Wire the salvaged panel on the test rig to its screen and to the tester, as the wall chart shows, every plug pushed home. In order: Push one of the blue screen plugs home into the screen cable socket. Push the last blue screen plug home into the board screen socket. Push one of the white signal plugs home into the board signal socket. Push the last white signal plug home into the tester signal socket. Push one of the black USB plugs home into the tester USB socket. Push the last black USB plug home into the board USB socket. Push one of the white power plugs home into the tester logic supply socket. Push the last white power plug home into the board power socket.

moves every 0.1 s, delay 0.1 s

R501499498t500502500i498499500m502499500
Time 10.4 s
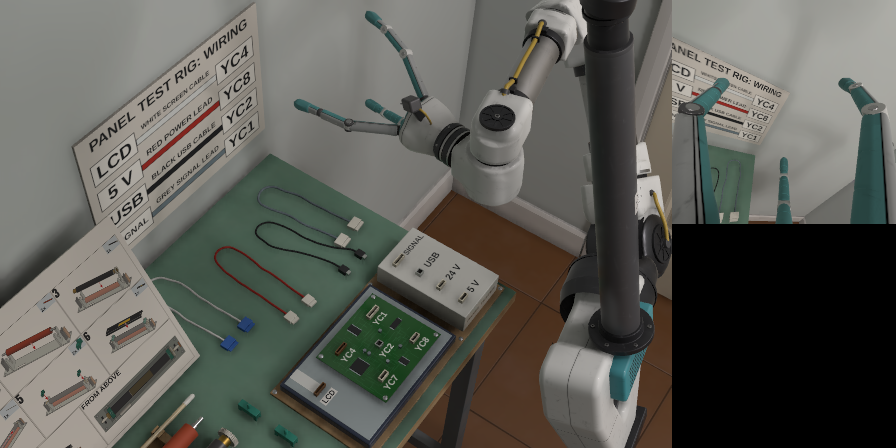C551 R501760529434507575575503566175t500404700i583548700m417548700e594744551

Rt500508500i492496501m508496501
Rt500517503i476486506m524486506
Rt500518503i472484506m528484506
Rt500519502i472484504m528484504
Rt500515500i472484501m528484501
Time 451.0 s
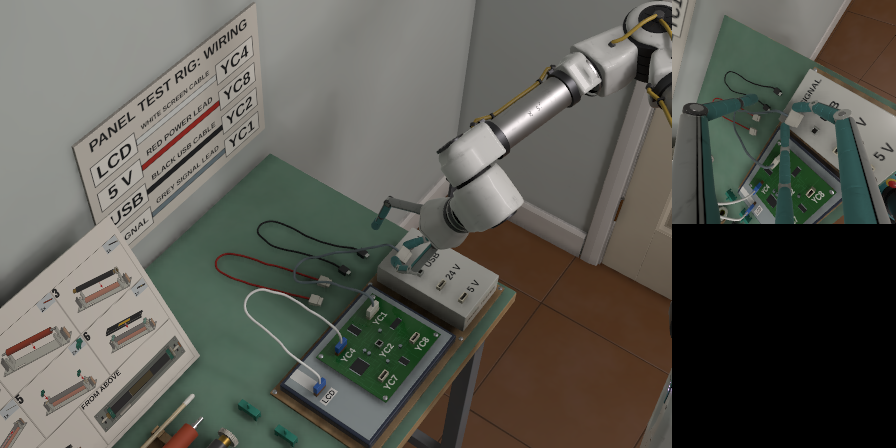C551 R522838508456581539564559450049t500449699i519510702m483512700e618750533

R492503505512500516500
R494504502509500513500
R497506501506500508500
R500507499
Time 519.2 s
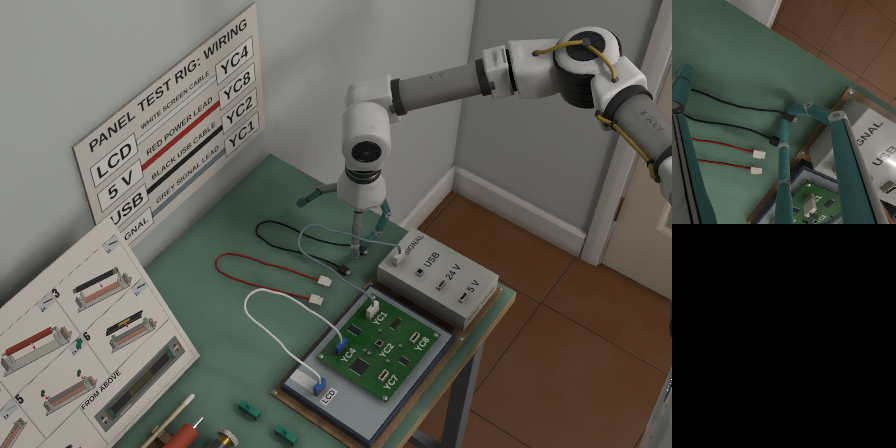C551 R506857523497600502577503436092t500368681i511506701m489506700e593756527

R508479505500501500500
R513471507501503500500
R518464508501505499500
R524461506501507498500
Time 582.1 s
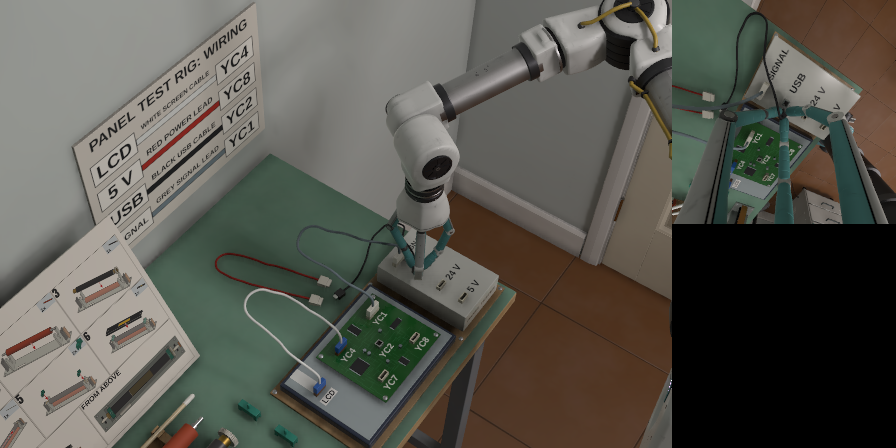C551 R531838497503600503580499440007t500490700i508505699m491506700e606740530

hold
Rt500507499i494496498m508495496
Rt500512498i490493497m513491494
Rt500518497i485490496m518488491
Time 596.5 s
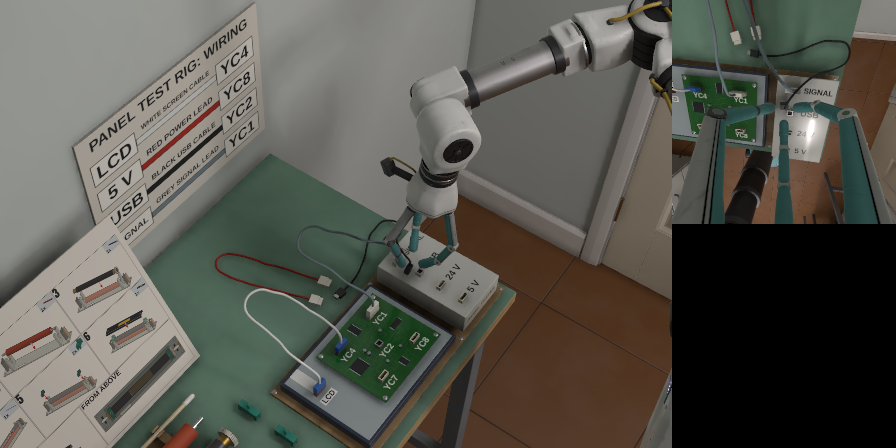C551 R529836499489599497587511549027t500478699i519511699m486508699e617743532

R500509499500498500500
R501509499
R500510498
R500510498
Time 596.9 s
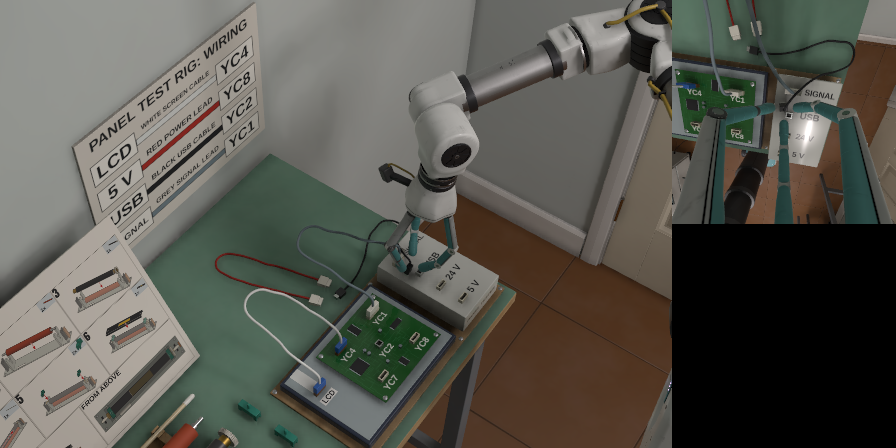C551 R529839499489599497586511550027t500478699i519511699m486508699e617744532

R500508498
R501506499
R501503499
hold
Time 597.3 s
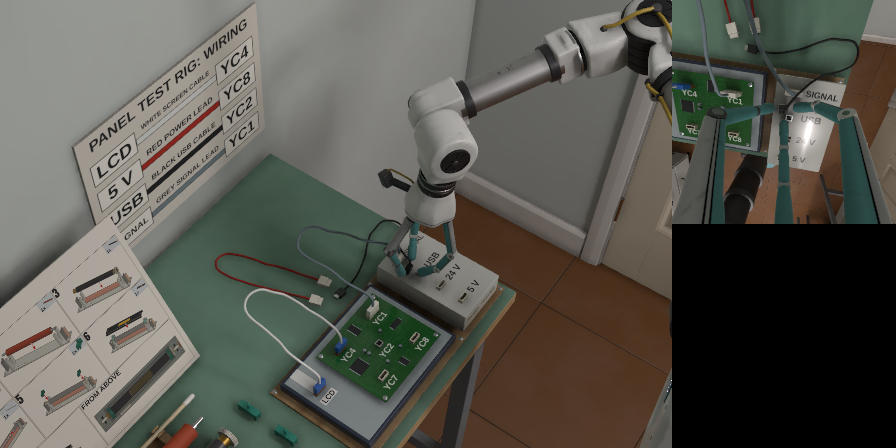C551 R529842499489599497586511550027t500478699i519511699m486508699e617745532

hold
hold
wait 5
R501499498497503506500
R502500498494505512500
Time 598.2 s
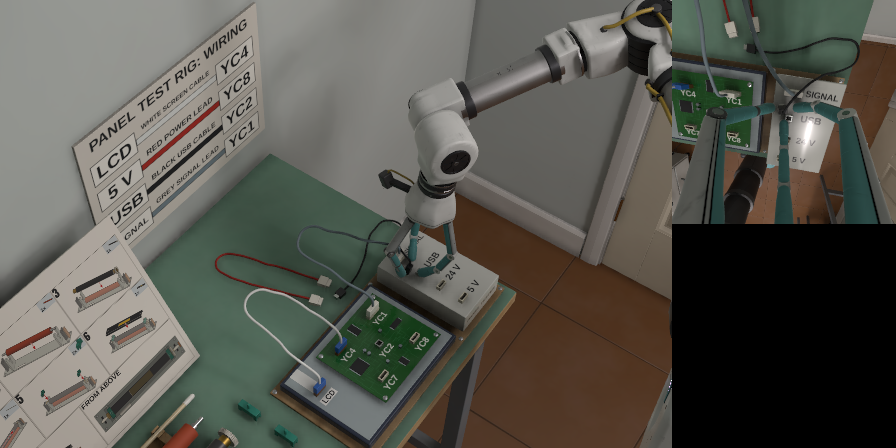C551 R529842499488599497586512550027t500478699i519511699m486508699e617745532

R503500499494505512500
hold
hold
hold
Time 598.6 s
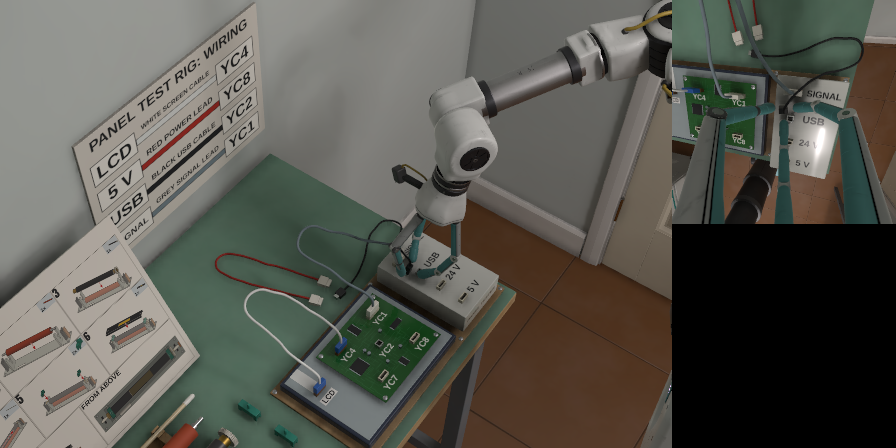C551 R529842499478597493586523545027t500478699i519511699m487508699e626748533

hold
hold
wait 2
Rt500506501i495497501
hold
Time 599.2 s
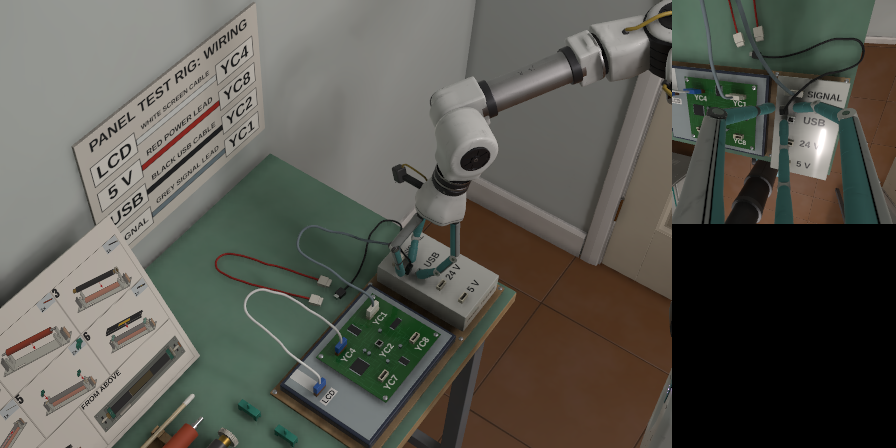C551 R529842499478597492586523545026t500479700i519511700m487508699e626748533

Rt500506500i494497500
Rt500507499i493496499
hold
hold
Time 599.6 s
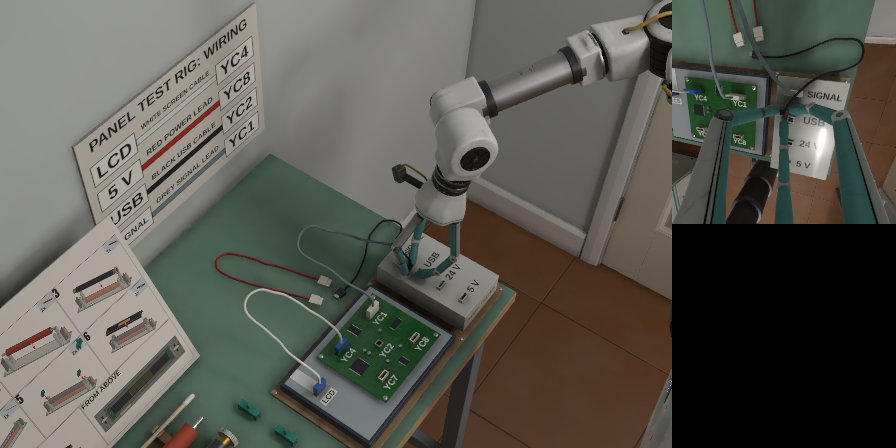C551 R529842499478597492586523545016t500487700i512508700m487508699e626748533

Rt500505499i495495499
Rt500507499i493493499
Rt500508499i493492498
Ri493491497
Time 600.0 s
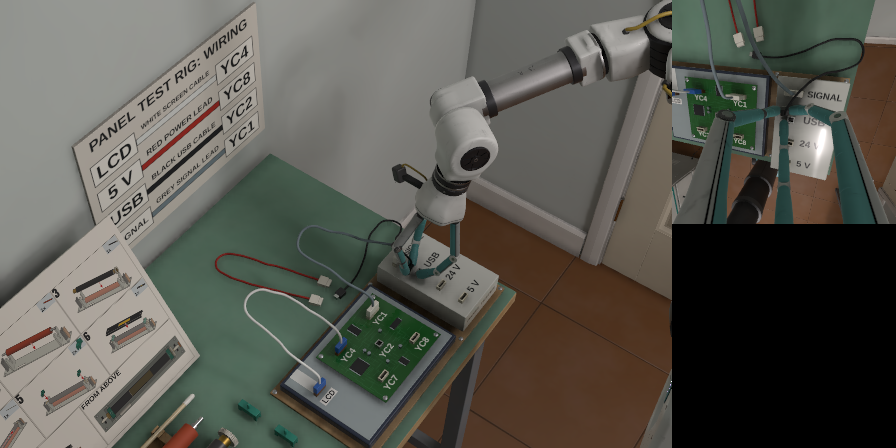C551 R529842499478597492586523545015t500488700i511508701m487508699e626748533

Rt500508497i493489496
Rt500509496
hold
hold
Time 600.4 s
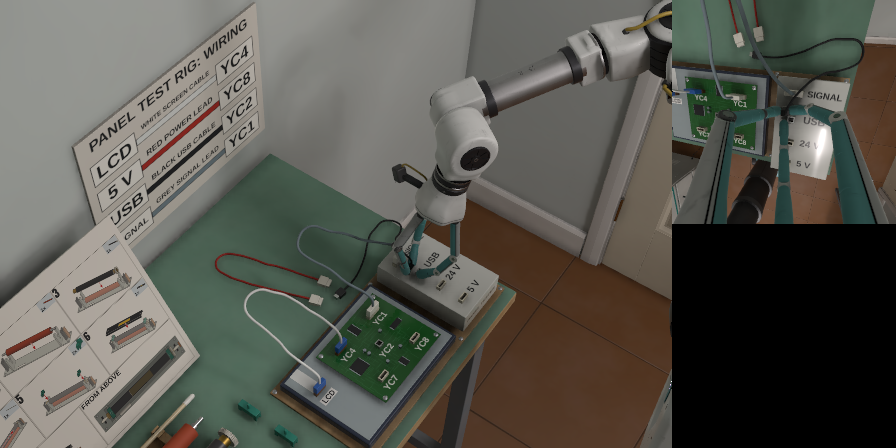C551 R529842499478597492586523545014t500489700i512508701m487508699e626748533

R500497498
R500496498e503497500
R500493498e503497500
R501491498500501500500e504497500
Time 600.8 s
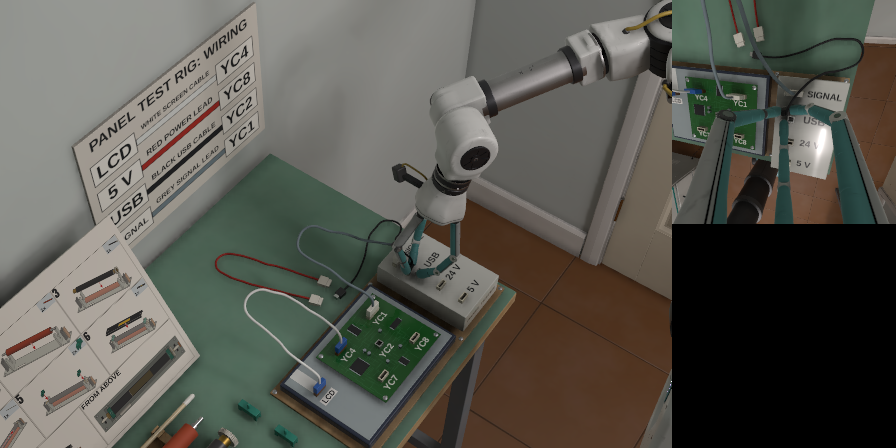C551 R529841499478597492586523545014t500489699i512508701m487508699e626747533

R502492498501502497500e496495499
R503493497503503494500
R503495497505504490500
R504497497507504488500
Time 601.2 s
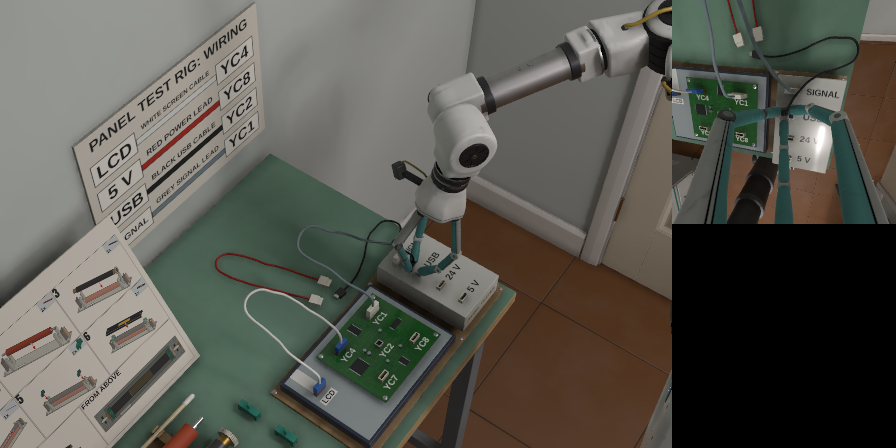C551 R530840499482598495588518543014t500489699i512508701m487508699e623745533

R505498497508505487500
R505498496508505488500
R505498497507504489500
R504498497505503491500
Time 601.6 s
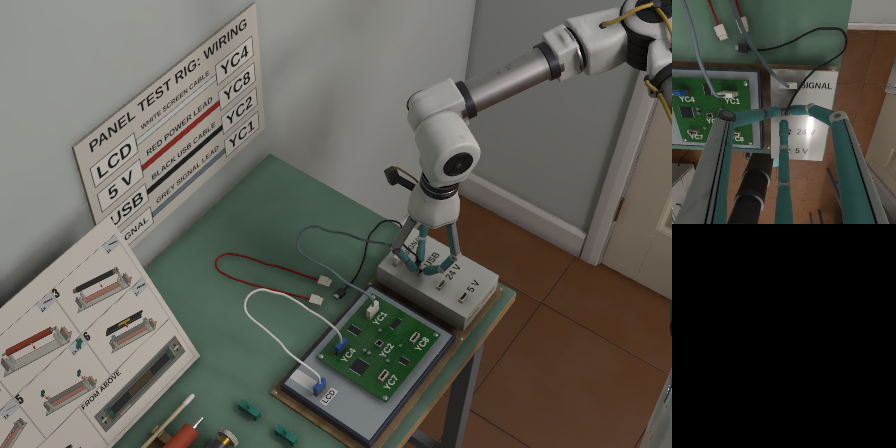C551 R532839499495600503592503539014t500489699i512508701m487508699e613741531

R503499498503502494500
hold
hold
hold
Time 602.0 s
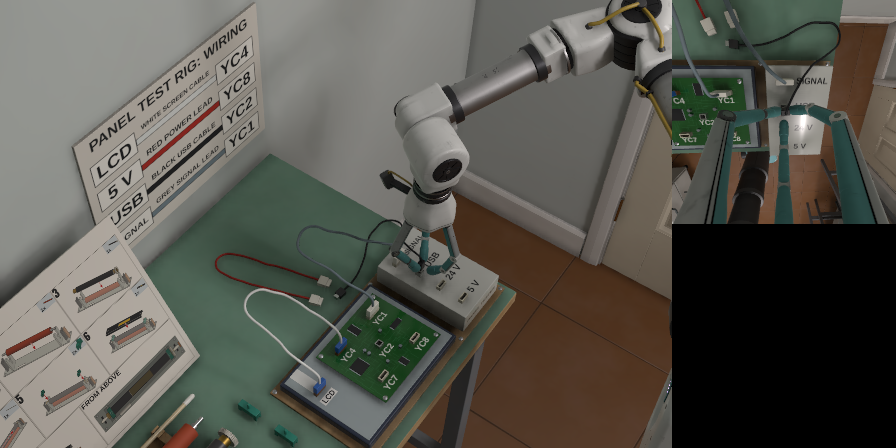C551 R533840499501600505593497538014t500489699i512508701m487508699e609741531

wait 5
R499499498503505499500
R498500497505510498500
R498500497505510498500
hold
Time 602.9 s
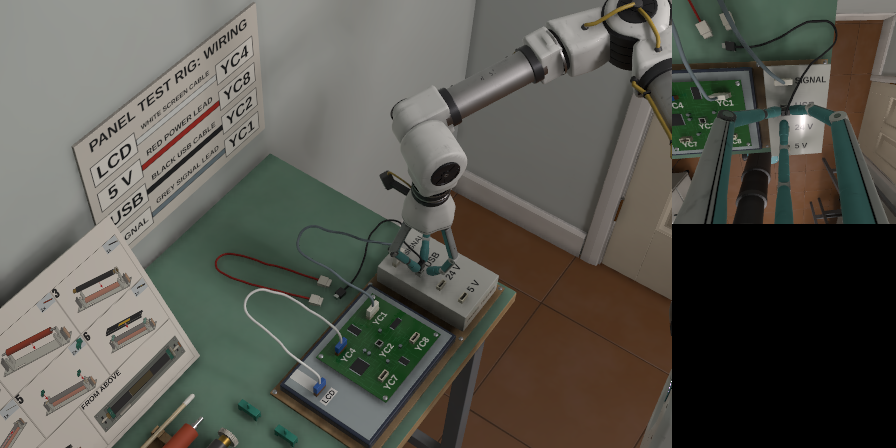C551 R533840499503600509595495531014t500489699i512508701m487508699e606740530

R500500498
R500501498
hold
R500502498
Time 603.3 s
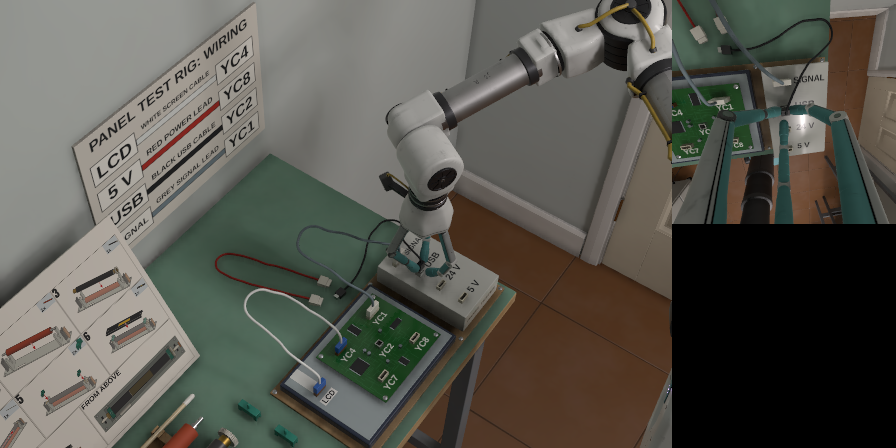C551 R532840499503599510596494529014t500490699i512508701m487508699e605740530

hold
R501502499
hold
hold
